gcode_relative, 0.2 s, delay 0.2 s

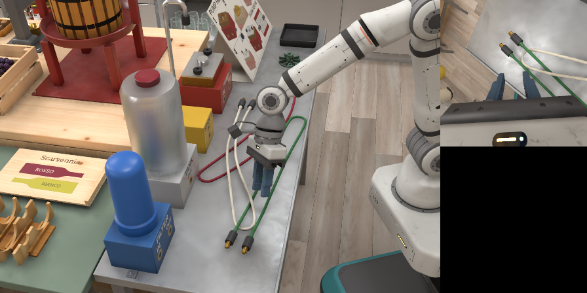R 531 23 960, 24 35 -91, 21 -93 -30, 34. Base. Camera 774 873 1846, -13 -75 -65, -97 22 -6

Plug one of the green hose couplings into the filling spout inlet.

G91 G1 X12.0 Y19.2 Z-10.3 A-5.9 B-4.4 C12.1 S33.6
